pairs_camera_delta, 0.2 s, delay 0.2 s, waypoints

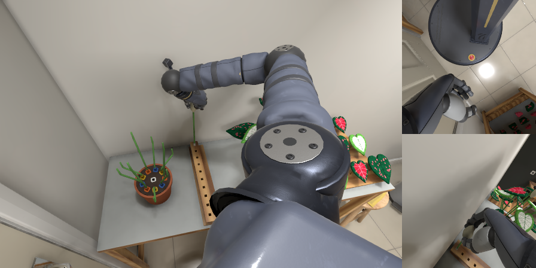R -37 -119 800, -21 41 89, 90 -28 34, 21, tips 16 33 125, 23 70 127, 3 69 127, -10 40 66, -21 39 59. L -51 1000 507, 22 97 -7, 9 -9 -99, 21, tips 15 -29 124, 21 -64 125, 4 -65 125, -12 -65 122, -28 -67 109. Base. Head -56 49. Camera 1636, 0 -66 -75

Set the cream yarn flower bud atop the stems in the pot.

R: position x=+0 y=-20 z=-23 rotation rx=+0.5 ry=-0.4 rz=-0.6 grip=-15 thumb thumb_x=+0 thumb_y=+6 thumb_z=-2 index index_x=-1 index_y=-4 index_z=-1 middle middle_x=+0 middle_y=-4 middle_z=-1 ring ring_x=+0 ring_y=+0 ring_z=+0 little little_x=+0 little_y=+0 little_z=+0 | L: position x=+0 y=+0 z=+0 rotation rx=+0.0 ry=+0.3 rz=+0.4 grip=+1 thumb thumb_x=+0 thumb_y=+0 thumb_z=+0 index index_x=+0 index_y=+0 index_z=+0 middle middle_x=+0 middle_y=+0 middle_z=+1 little little_x=+0 little_y=+0 little_z=+0 | base forward=+0 left=+0 turn_left=+0.0
